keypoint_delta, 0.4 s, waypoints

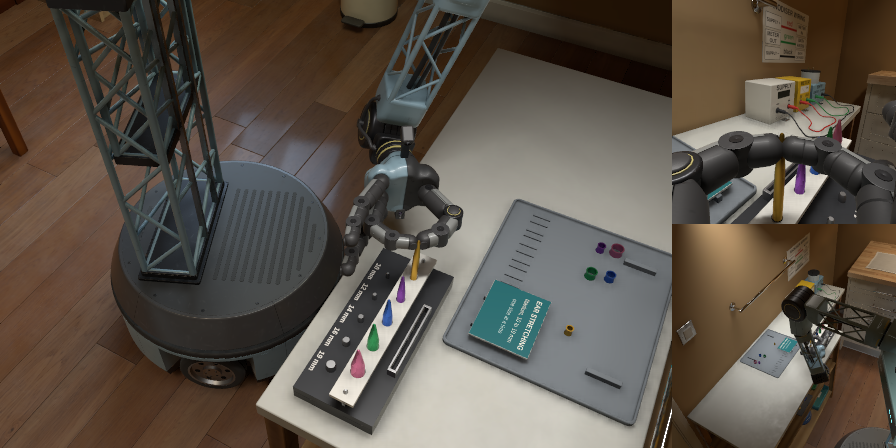R 110 749 623, 10 -7 -99, -100 0 -10, 0, tips 0 -13 158, 30 94 176, 0 8 160, -30 99 175. Base. Camera 881, 0 75 66, 100 0 0

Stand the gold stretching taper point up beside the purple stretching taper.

R500511502500500500500500500t500505497i500501500m500493496r500500500 B500500500
